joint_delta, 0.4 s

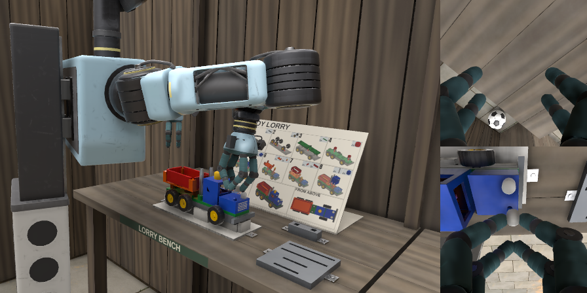R joints 104 52 -106 128 -76 87 -33, 326 -166 134, -19 -6 -98, 29 -96 1, 10, tips 18 -14 131, 19 13 131, -19 6 130, -19 -6 130. L joints 87 87 -82 128 -87 94 -73, 362 331 160, 0 0 -100, -41 -91 0, 70, tips 18 43 131, 19 -43 131, -19 -43 131, -19 43 131. Torso joints 649. Base. Camera -141 -899 389, 49 85 -18, 87 -49 4

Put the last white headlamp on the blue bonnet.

R488495494508490488513490t500504499i500492498m500496499r500504499 L500500500500500500500501t500500500i500499500m500499500r500501500 B500500500
